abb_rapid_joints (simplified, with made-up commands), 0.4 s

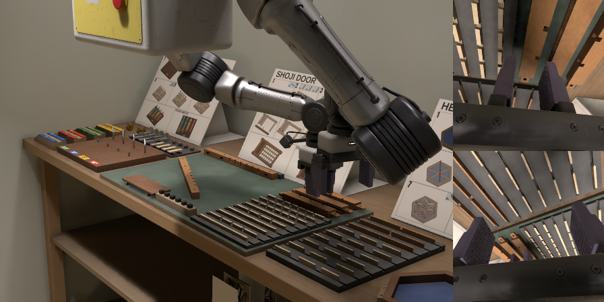R joints 14 47 -51 128 39 -95 -15, 303 -221 153, 0 0 -100, -96 26 0, 94. L joints 41 7 -81 81 42 -84 -18, 407 -50 72, -1 1 -100, 100 0 -1, 31. Torso joints 625. Base. Camera -652 -1125 581, 57 78 -27, 80 -59 -1
T_ROB_R: MoveAbsJ [13.6,47.3,-50.7,127.5,39.3,-94.7,-14.7], v10, fine, tool0;
T_ROB_R: g_MoveTo 94.0;
T_ROB_L: MoveAbsJ [41.5,7.0,-81.3,80.6,42.4,-84.0,-17.5], v10, fine, tool0;
T_ROB_L: g_MoveTo 30.8;
Set_torso [625.3];
Set_base [0.0,0.0,0.0];

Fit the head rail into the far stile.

T_ROB_R: MoveAbsJ [13.5,47.3,-50.6,127.5,39.4,-94.6,-14.7], v10, fine, tool0;
T_ROB_L: MoveAbsJ [40.9,6.0,-81.7,78.1,41.7,-82.2,-18.2], v30, fine, tool0;
